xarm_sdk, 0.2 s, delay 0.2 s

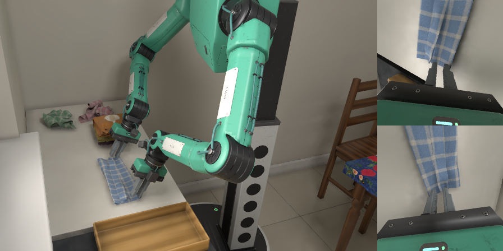R 451 -31 808, 46 10 -88, 86 19 47, 14. L 392 221 809, 45 9 -89, -87 -18 -46, 14. Base. Camera 501 1206 1633, -24 -84 -49, -97 23 7
right.set_servo_cartesian([450.6, -31.5, 808.2, 152.1, -0.1, 102.7])
right.set_gripper_position(110)
left.set_servo_cartesian([392.1, 221.4, 808.7, -152.7, -0.3, -78.4])
left.set_gripper_position(111)
base.move(0.0, 0.0, 0.0)

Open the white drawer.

right.set_servo_cartesian([437.9, -34.7, 816.1, 159.0, -0.1, 102.6])
right.set_gripper_position(149)
left.set_servo_cartesian([382.4, 219.3, 816.8, -159.7, 0.0, -78.3])
left.set_gripper_position(144)
